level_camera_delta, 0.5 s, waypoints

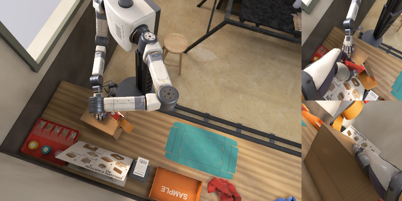R -257 1305 445, 7 88 -47, 12 -47 -87, 28, tips 51 105 74, 26 143 98, 4 153 103, -18 143 100, -40 123 85. L -156 1018 343, 45 87 -19, 60 -45 -66, 16, tips 17 -29 125, 20 -60 125, 3 -60 123, -12 -52 121, -27 -56 109. Base. Camera 2241, 6 92 38, 100 -6 0

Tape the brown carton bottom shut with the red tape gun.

R499511502503500501499t500499500i501501498m500499501r500501498l500500500 L496538501511500520485t499460480i500526488m501512495r500499500l500500500 B500500500
